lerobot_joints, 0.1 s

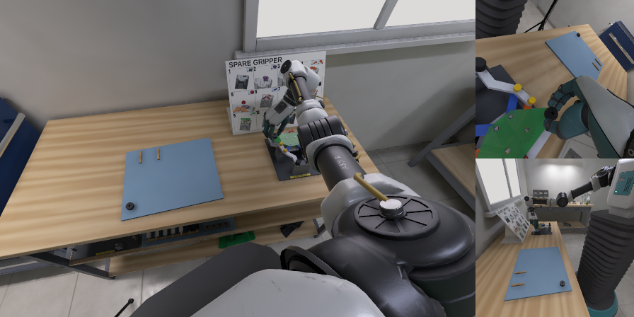R joints 48 35 40 58 -107 -110, 466 -465 887, 0 0 -100, 1 100 0, 21, tips 16 28 125, 24 64 125, 6 64 125, -10 40 66, -21 39 59. Torso joints 400. Base. Head -31 53. Camera 60 -44 1493, 51 -31 -80, -52 -85 0
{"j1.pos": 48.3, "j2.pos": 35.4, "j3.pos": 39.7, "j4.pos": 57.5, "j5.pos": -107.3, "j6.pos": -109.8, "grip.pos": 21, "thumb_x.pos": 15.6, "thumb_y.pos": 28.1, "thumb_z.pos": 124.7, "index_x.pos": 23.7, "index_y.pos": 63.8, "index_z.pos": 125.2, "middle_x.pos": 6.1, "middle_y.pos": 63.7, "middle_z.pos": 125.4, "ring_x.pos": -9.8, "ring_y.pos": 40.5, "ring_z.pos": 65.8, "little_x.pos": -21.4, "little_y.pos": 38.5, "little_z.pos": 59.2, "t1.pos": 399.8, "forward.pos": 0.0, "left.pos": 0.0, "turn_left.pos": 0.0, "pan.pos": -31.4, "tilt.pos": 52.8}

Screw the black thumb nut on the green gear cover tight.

{"j1.pos": 41.6, "j2.pos": 37.9, "j3.pos": 49.3, "j4.pos": 64.6, "j5.pos": -103.9, "j6.pos": -98.6, "grip.pos": 4, "thumb_x.pos": 15.6, "thumb_y.pos": 38.1, "thumb_z.pos": 121.7, "index_x.pos": 22.7, "index_y.pos": 60.8, "index_z.pos": 124.2, "middle_x.pos": 6.1, "middle_y.pos": 60.7, "middle_z.pos": 123.4, "ring_x.pos": -9.8, "ring_y.pos": 40.4, "ring_z.pos": 63.0, "little_x.pos": -20.4, "little_y.pos": 39.5, "little_z.pos": 57.2, "t1.pos": 399.8, "forward.pos": 0.1, "left.pos": 0.0, "turn_left.pos": 0.0, "pan.pos": -31.3, "tilt.pos": 52.8}
